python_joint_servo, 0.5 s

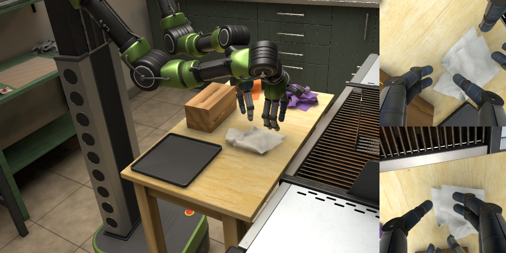R joints -1 30 76 39 -93 109, 660 -140 67, 2 1 -100, -21 -98 -1, 34, tips 0 -26 146, 12 25 147, -12 26 147. L joints -32 20 90 16 -70 150, 560 -108 67, 9 0 -100, 50 -87 5, 34, tips 0 26 146, 12 -25 147, -12 -25 146. Torso joints 748. Base. Camera 915 -1161 687, -41 76 -51, 90 41 -11
right.servo_j([-0.020, 0.516, 1.321, 0.682, -1.615, 1.903])
right.gripper.move(0.034)
right.move_thumb(0.000, -0.026, 0.146)
right.move_index(0.012, 0.025, 0.147)
right.move_middle(-0.012, 0.026, 0.147)
left.servo_j([-0.564, 0.348, 1.573, 0.284, -1.222, 2.627])
left.gripper.move(0.034)
left.move_thumb(0.000, 0.026, 0.146)
left.move_index(0.012, -0.025, 0.147)
left.move_middle(-0.012, -0.025, 0.146)
torso.move(0.748)
base.move(0.000, 0.000, 0.000)

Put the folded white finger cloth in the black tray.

right.servo_j([-0.007, 0.517, 1.202, 0.691, -1.527, 1.845])
right.move_thumb(0.000, -0.027, 0.146)
right.move_index(0.012, 0.026, 0.147)
left.servo_j([-0.558, 0.369, 1.438, 0.181, -1.084, 2.830])
left.move_thumb(0.000, 0.027, 0.146)
left.move_middle(-0.012, -0.026, 0.146)
